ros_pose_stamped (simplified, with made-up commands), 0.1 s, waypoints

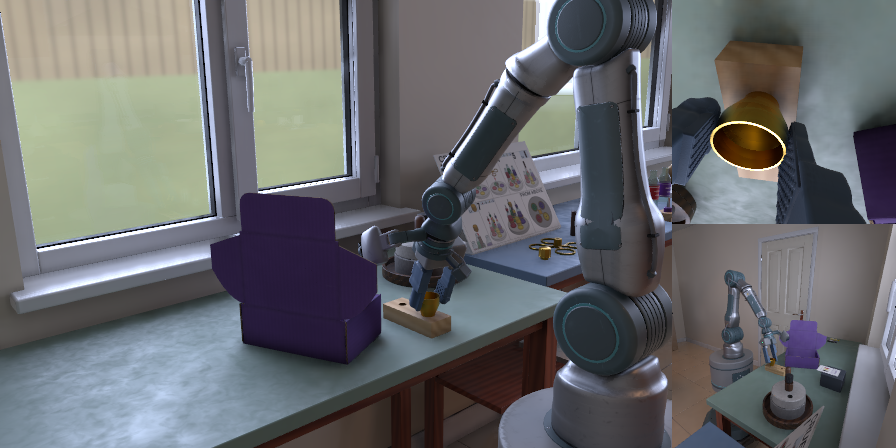R 431 95 64, 42 2 -91, -5 100 0, 44. Base. Camera -608 656 516, 91 -34 -24, -36 -93 -3
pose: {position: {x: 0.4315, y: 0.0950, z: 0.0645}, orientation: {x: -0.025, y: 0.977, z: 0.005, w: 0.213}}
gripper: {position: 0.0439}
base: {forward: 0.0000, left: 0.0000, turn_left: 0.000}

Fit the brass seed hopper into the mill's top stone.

pose: {position: {x: 0.4315, y: 0.0951, z: 0.0646}, orientation: {x: -0.025, y: 0.977, z: 0.005, w: 0.212}}
gripper: {position: 0.0334}
base: {forward: 0.0004, left: -0.0005, turn_left: 0.000}
